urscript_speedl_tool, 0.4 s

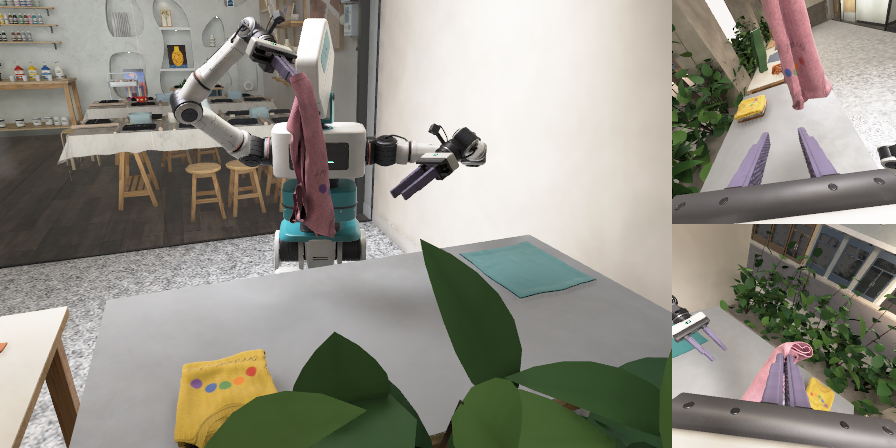R -94 103 1164, 54 48 -69, -69 -22 -69, 4. L 182 393 1169, -76 48 -44, -38 22 90, 49. Base. Camera 1478, 0 38 92, 100 0 0

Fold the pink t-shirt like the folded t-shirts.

speedl(in_tool([0.000, 0.000, 0.000, 0.00, 0.00, 0.00]), a=5) # right
rq_move(255) # right
speedl(in_tool([0.001, 0.000, 0.002, 0.00, 0.00, 0.00]), a=5) # left
rq_move(157) # left
set_base([0.000, 0.000, 0.367])
